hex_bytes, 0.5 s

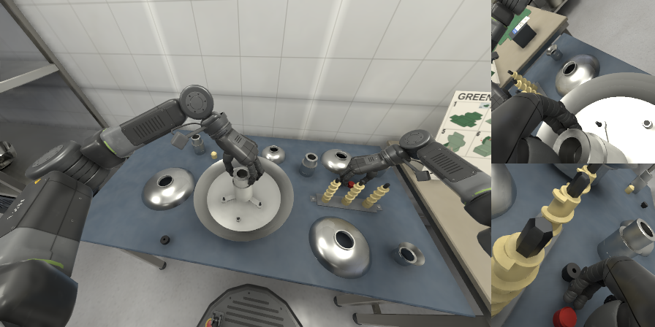R 400 531 371, 0 100 0, -99 0 17, 33, tips 15 23 125, 23 70 125, 7 71 126, -10 41 66, -21 39 59. L -20 368 287, 0 100 0, -92 0 40, 43, tips 16 -17 124, 24 -75 125, 6 -76 125, -10 -42 56, -22 -41 51. Base. Head 10 39. Camera 552, -2 74 67, 100 3 0

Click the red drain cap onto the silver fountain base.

8007FF821800800800A928008008008008008008008008008008008008008008008087FF817800800800B4F800800800800800800800800800800800800800800800800800800800800
